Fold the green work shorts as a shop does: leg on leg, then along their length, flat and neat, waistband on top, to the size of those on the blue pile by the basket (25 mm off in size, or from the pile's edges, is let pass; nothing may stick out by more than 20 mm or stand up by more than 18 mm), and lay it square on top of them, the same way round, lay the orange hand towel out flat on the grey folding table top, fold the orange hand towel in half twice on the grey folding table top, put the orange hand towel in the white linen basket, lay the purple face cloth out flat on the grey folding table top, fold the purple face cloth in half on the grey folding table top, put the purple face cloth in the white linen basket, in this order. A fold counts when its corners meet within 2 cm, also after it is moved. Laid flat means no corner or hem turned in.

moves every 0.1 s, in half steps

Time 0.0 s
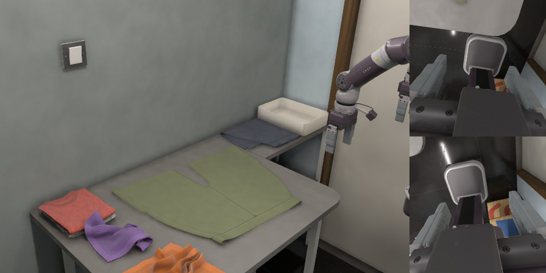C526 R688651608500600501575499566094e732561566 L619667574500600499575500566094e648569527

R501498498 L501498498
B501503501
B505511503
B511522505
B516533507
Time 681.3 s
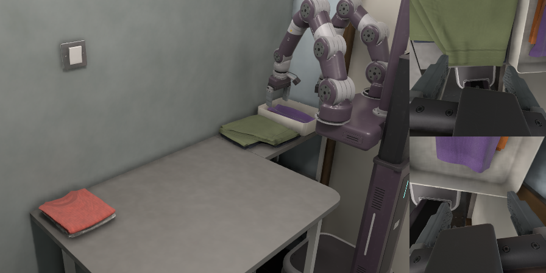C526 R654700747507600506538492592089e662576729 L591681712501599514584492554088e609569666

R501502498 L498500475
L499498492499500502500
L500500497
hold
R500498497500500503497 L500498500500500500497
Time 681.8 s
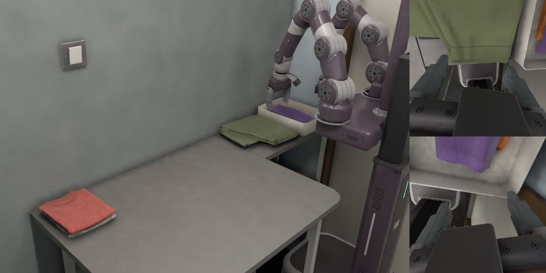C526 R655701747507600506538492592089e662576730 L591681709500599513584493554088e609568665

R498498496502502504500 L498498514500498500500
R494496498503506505493 L495500533502496501491
R490496499505510507500 L494502556504494501500
R486496498506514508490 L493502573504490501489
R480498499508516512500 L494504587506488502500
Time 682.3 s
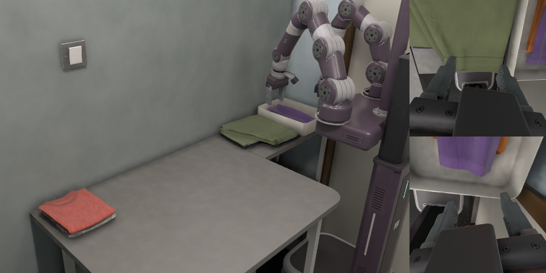C526 R652700747502600509544491589069e664576727 L589682720499599514581493558065e608572671

R477498499507518514492 L497508592507488504491
R476498498507518514500 L501512594507488504500
R474500496507516514491 L506514595507488504492
R471504496507516517500 L510522593507488504500
R471506496505516515493 L514528588507490504495
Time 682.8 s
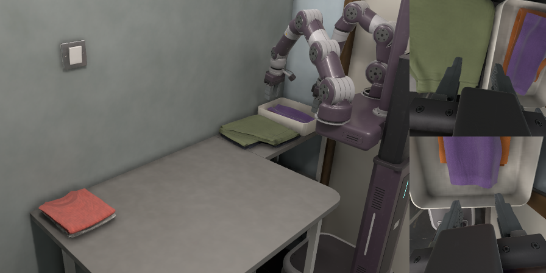C526 R645700747491598516559492580052e668579719 L589686745494598518575492566048e609584685

R471508496504512514500 L516534582507490504500
R473510498504510514497 L517534573506492502497
R477508496504508511500 L515528556506494502500
R483506496501506508500 L514520539505496504500
R493502496500504506500 L507510519
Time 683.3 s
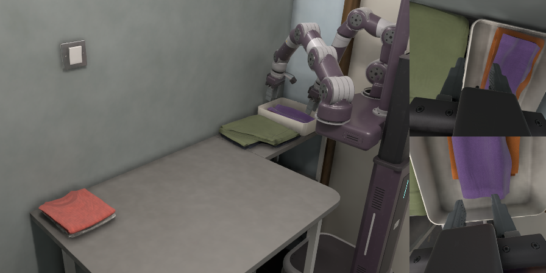C526 R638703746482596520567497574042e671584714 L593695763490597520570493571040e612598695

hold
hold
R500498497
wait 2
R500498497
hold
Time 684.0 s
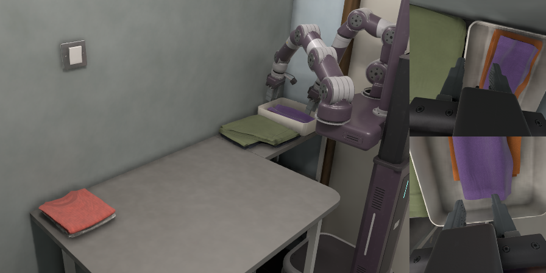C526 R638703746481596520568498574042e671585714 L593695764489597521570492571040e612599696

hold
R497504497 L506504505
R494510498 L513514516
R490518496502502501500 L520522525
R488524495503504503500 L524528531
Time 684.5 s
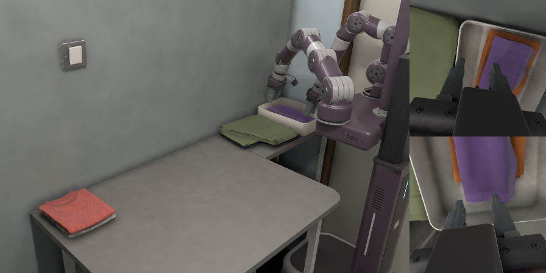C526 R636706746481596521568498573042e671588714 L596699768490597521570492571040e613604698

R485524495 L527530533
R488522495502502504500 L527530533
R490520496 L521524528
R493514496502502501500 L514518520501500498500
L508508509
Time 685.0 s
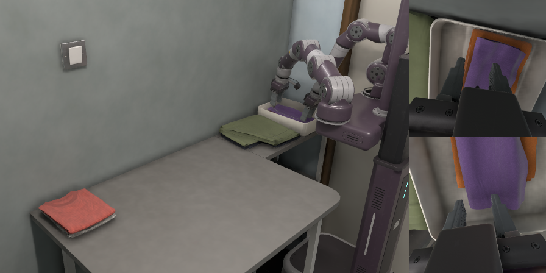C526 R634712745480595523570498571042e671596711 L601706776490597521570492571040e616616703

R498500496
hold
hold
R498502499 L499504502499500504500
R498508496 L498512506498500509500
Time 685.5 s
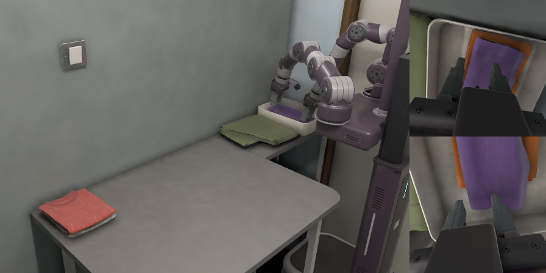C526 R633712745479595523570498571042e671596711 L601707776488597520570494571040e617618703

R498518496 L496522507499502510500
R500524494 L495528509499502510500
R500524494499500502500 L495528509499502507500
R498524496500500500500 L495526506
R501522496 L495522503
